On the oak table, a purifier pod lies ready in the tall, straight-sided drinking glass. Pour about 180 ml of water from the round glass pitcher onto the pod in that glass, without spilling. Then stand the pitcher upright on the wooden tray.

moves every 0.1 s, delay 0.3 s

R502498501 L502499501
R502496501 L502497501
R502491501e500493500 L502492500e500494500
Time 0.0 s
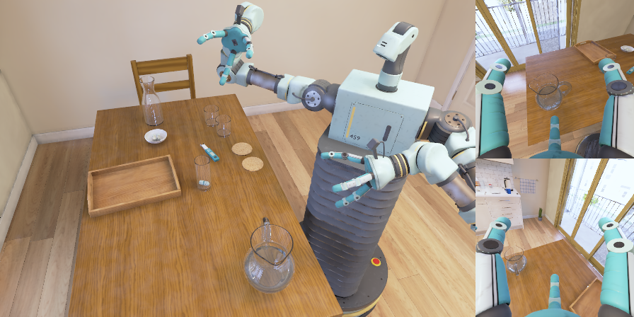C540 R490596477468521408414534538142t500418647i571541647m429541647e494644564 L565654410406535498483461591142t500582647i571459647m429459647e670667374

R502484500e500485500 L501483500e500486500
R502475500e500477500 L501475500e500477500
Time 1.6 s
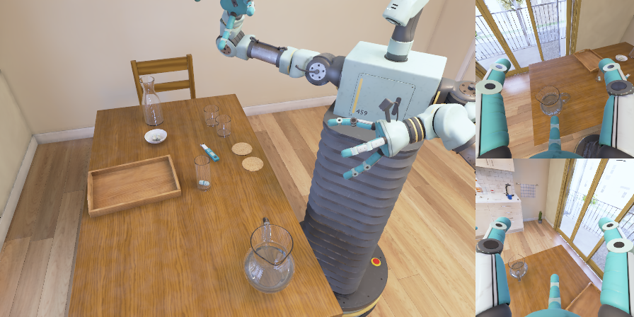C540 R490568477468521408414534538142t500418647i571541647m429541647e494616564 L565625410406535498483461591142t500582647i571459647m429459647e669639374

hold
L501498501
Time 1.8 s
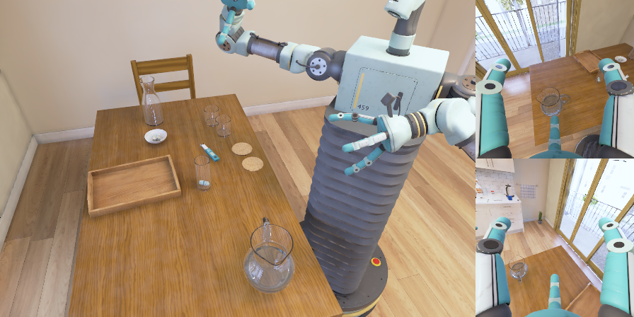C540 R490564477468521408414534537142t500418647i571541647m429541647e494612564 L565622410406535498483461591142t500582647i571459647m429459647e669635374

hold
hold
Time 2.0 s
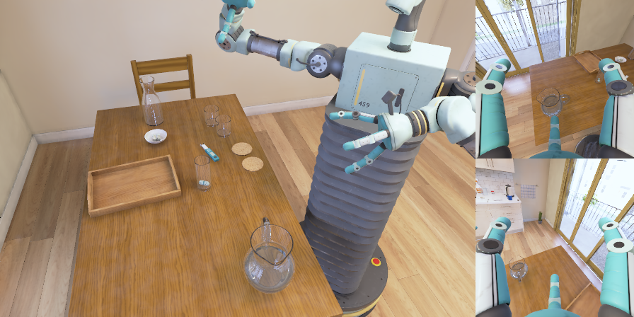C540 R491564477468521408414534538142t500418647i571541647m429541647e494611564 L565621410406535498483462591142t500582647i571459647m429459647e670634374

hold
R496501501499501497500
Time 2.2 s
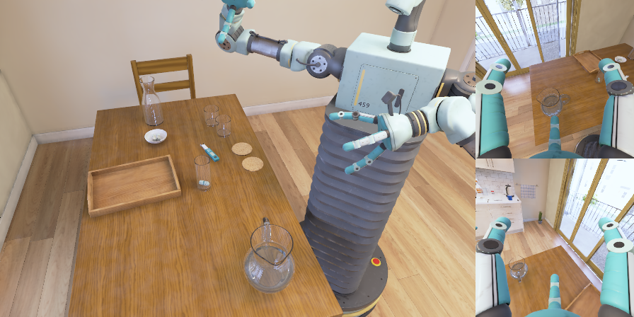C540 R490564477468521408414534538142t500418647i571541647m429541647e494611564 L565621410406535498483461591142t500582647i571459647m429459647e670634374

R488504502499502494500
R479510503498504489500
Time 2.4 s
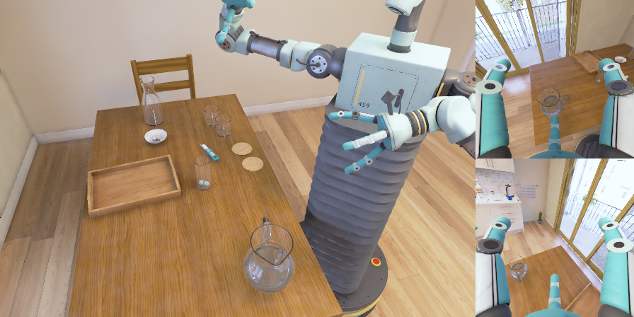C540 R490564477468521408414534538142t500418647i571541647m429541647e494611564 L565621410406535498483461591142t500582647i571459647m429459647e669634374

R472514503498505486500
R466520503498506482500
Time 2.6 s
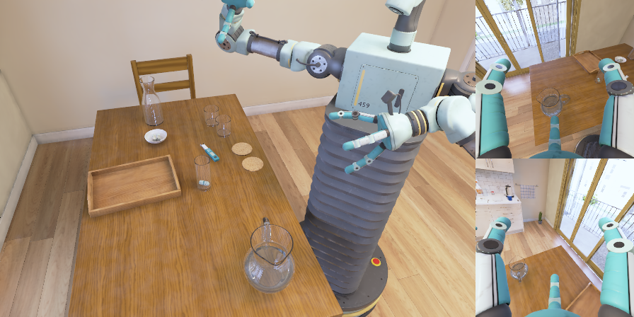C540 R490564477468521408415536538142t500418647i571541647m429541647e494611564 L565621410406535498483461591142t500582647i571459647m429459647e669634374

R462525502498507479500
R462529501498507478500
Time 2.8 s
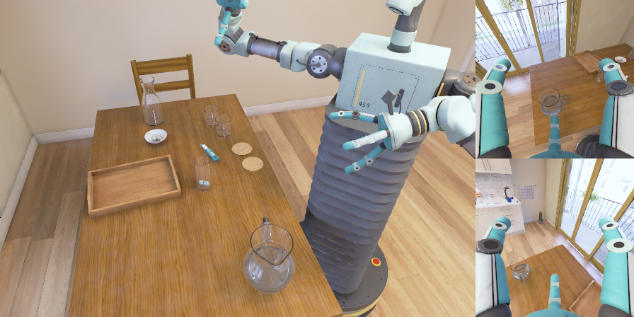C540 R485566478467522408418542539142t500418647i571541647m429541647e493613564 L565621410406535498483461591142t500582647i571459647m429459647e669634374

R463532499498507478500
R465535496498506478500
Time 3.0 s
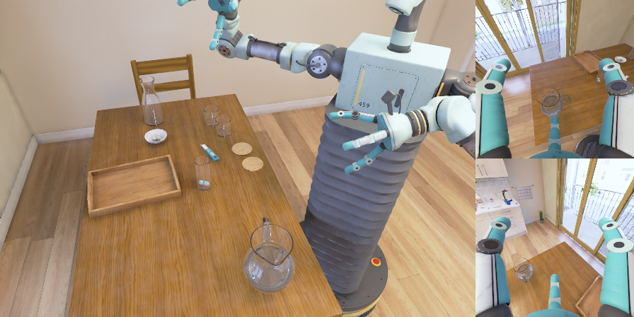C540 R479570478467525409424551541142t500418647i571541647m429541647e493616563 L565621410406535498483461591142t500582647i571459647m429459647e669634374

R466537494499506477500
R469540492500506477500
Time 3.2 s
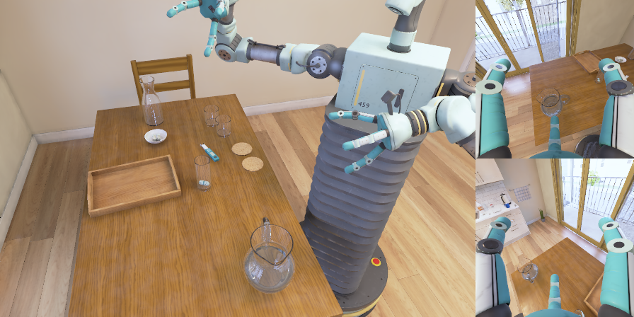C540 R472575478467528410434561544142t500418647i571541647m429541647e493620563 L565621410406535498483461591142t500582647i571459647m429459647e669634374

R471542490500505477500
R474545487501505477500
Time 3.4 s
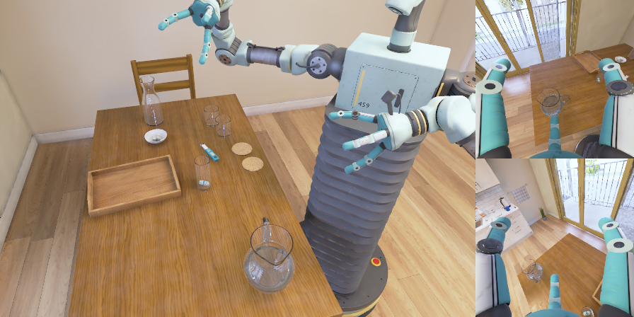C540 R466582477468532411444569545142t500418647i571541647m429541647e493624562 L565621410406535498483461591142t500582647i571459647m429459647e669634374

R477546484501504477500
R481548481502504477500
